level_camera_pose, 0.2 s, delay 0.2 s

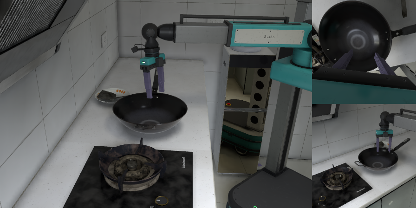R 2 570 1338, 9 99 -10, 57 3 82, 86. Camera 719, 0 43 91, 100 -1 0
R501643585509599490557503582086

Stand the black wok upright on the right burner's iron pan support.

R499639602508595470585509551082
